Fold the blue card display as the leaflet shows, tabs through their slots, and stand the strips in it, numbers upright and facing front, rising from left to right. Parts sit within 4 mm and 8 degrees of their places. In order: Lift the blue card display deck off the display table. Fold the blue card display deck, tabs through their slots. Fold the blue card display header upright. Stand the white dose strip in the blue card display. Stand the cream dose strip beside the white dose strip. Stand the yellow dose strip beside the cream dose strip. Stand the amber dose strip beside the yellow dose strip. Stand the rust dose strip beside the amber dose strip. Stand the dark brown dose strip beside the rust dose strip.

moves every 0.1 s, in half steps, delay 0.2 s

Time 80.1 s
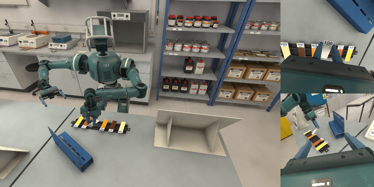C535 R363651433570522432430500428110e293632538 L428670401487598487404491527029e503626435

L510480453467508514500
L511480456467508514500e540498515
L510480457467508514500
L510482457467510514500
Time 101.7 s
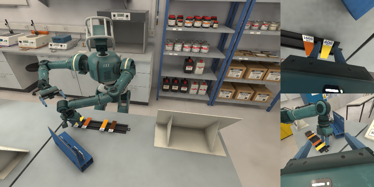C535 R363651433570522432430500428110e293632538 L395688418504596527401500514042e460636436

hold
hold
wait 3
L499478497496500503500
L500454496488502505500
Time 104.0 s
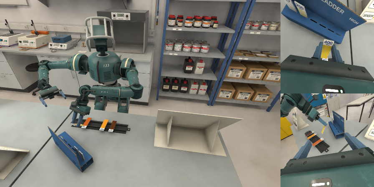C535 R363651433570522432430500428110e293632538 L408662393469582452410490541029e498627434

L521490466467508514500
L521488466467510514500
L521488466467510514500
L521488466467508514500
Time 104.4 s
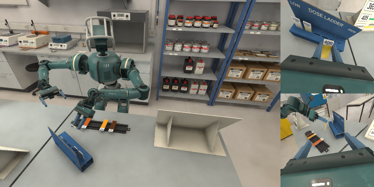C535 R363651433570522432430500428110e293632538 L412660386458564436413492549029e508630437

L521488466467508514500
L518488464467508514500
L500494450473508512500
L479498438482506508500
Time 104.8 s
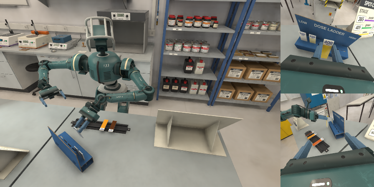C535 R363651433570522432430500428110e293632538 L417657378448543426417497556029e517636442

L469500444491502504500
L472502459
L484504480
L495506493
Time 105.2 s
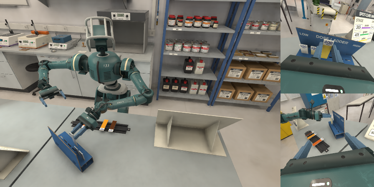C535 R363651433570522432430500428110e293632538 L414656367442528423420500560029e514641441

L498506499
L500504500
hold
hold
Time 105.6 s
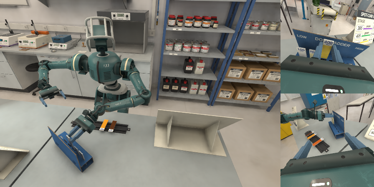C535 R363651433570522432430500428110e293632538 L412657364443528423420500560029e511641440

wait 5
L500508500
L502514501
hold
L500504500
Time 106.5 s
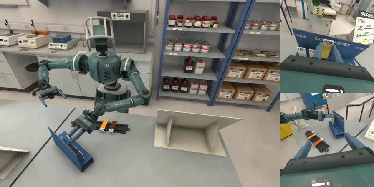C535 R363651433570522432430500428110e293632538 L412658364443528423420500560029e511642440

hold
hold
L500508500
L500514500
L500510500
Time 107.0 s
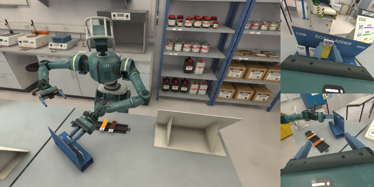C535 R363651433570522432430500428110e293632538 L412660364443528423420500560029e511643440

hold
hold
L500522500
L500542500
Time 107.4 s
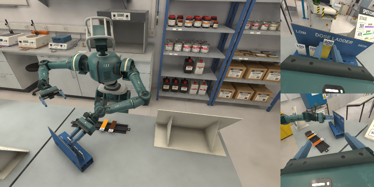C535 R363651433570522432430500428110e293632538 L412661364443528423420500560029e511644441

L500546500
L499536502
L500522500
L500510500498500499510
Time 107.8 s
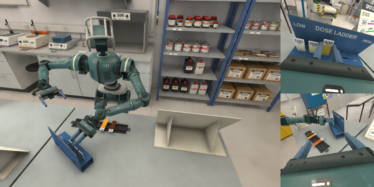C535 R363651433570522432430500428110e293632538 L412668364443528423420500560029e510648442

L500504500500500500504
hold
L500500500
hold
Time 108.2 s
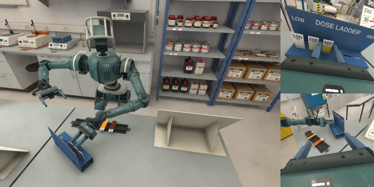C535 R363651433570522432430500428110e293632538 L412672364443528423420501560034e510651442

hold
hold
hold
L504500502
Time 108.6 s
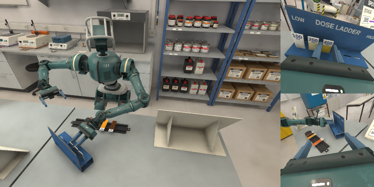C535 R363651433570522432430500428110e293632538 L412672364443528423420500560033e510651442

L512494516
L524488531504500497509
L535478544512496495500
L539472549521494491500
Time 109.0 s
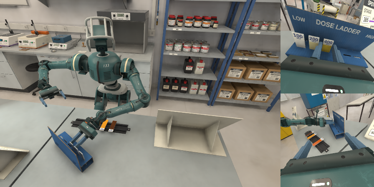C535 R363651433570522432430500428110e293632538 L413671365443528423420500560033e511650443

L532482545527492488500
L524498536533492486500
L518508530536492485500
L519508528536492485500
